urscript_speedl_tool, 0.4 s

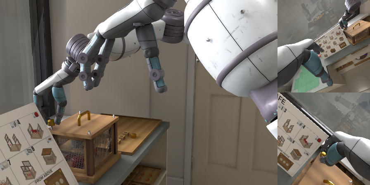R -286 343 1085, 3 100 -1, -99 3 13, 17, tips 21 39 153, 33 77 154, 9 77 154. L -26 133 665, 0 100 -1, 94 0 -33, 119, tips 21 14 152, 30 -130 154, 6 -130 154. Base. Camera 543, 0 23 97, 100 0 0

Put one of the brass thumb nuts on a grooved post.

speedl(in_tool([0.000, -0.001, 0.014, 0.00, 0.00, 0.00]), a=5) # right
rq_move(250) # right
set_thumb([0.000, 0.000, 0.000]) # right
set_index([0.000, 0.000, 0.000]) # right
set_middle([0.000, 0.000, 0.000]) # right
speedl(in_tool([0.000, 0.000, 0.000, 0.00, 0.00, 0.00]), a=5) # left
rq_move(0) # left
set_thumb([0.000, 0.000, 0.000]) # left
set_index([0.000, 0.000, 0.000]) # left
set_middle([0.000, 0.000, 0.000]) # left
set_base([0.000, 0.000, 0.000])
